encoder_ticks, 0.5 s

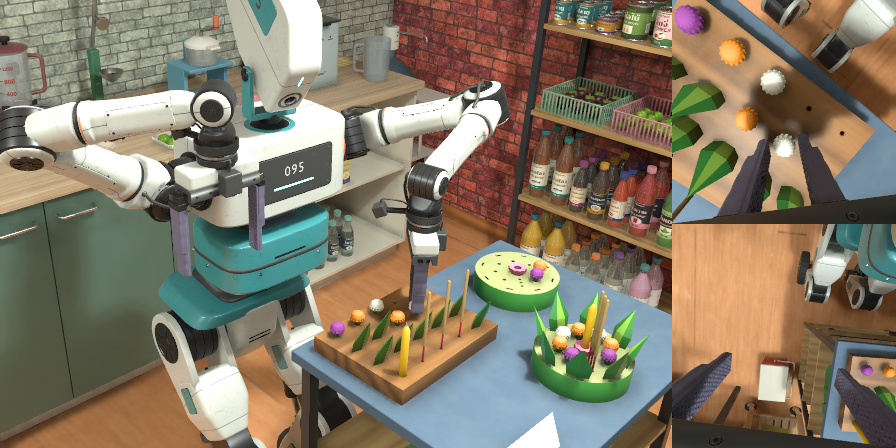R joints -12 124 49 116 -44 100 -131, 303 -277 1107, 0 0 -100, 0 100 0, 128. L joints 115 32 -110 112 -72 77 -56, 396 113 904, 0 0 -100, -76 66 0, 35. Torso joints 293. Base. Camera 1262 -897 1752, -66 60 -46, 66 75 3
1913,3461,2602,3369,1542,3191,559,128,3356,2414,795,3327,1225,2921,1405,35,293,0,0,2048

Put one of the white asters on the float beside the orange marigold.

1913,3461,2602,3369,1542,3191,559,128,3344,2414,788,3330,1209,2910,1410,32,293,0,0,2048
